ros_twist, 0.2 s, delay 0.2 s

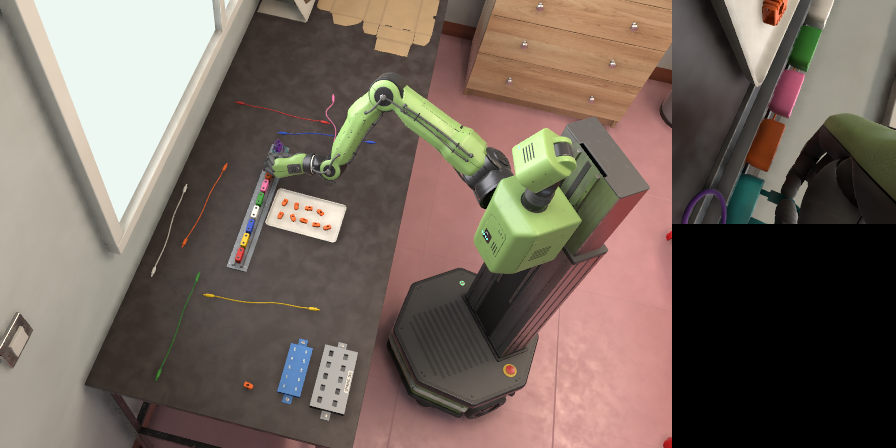R 551 -564 58, 22 -92 -33, 97 23 0, 0, tips 17 39 106, 18 56 108, 6 45 62, -10 43 56. Base. Camera 943 633 1669, -26 -47 -84, -93 37 7

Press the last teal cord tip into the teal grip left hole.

twist: {linear: {x: -0.004, y: -0.001, z: -0.011}, angular: {x: 0.00, y: 0.00, z: 0.00}}
gripper: {position: 0.000}
thumb: {thumb_x: 0.000, thumb_y: 0.000, thumb_z: 0.000}
index: {index_x: 0.000, index_y: -0.002, index_z: -0.005}
middle: {middle_x: 0.000, middle_y: 0.000, middle_z: 0.000}
ring: {ring_x: 0.000, ring_y: 0.000, ring_z: 0.000}
cmd_vel: {linear: {x: 0.000, y: 0.000}, angular: {z: 0.00}}
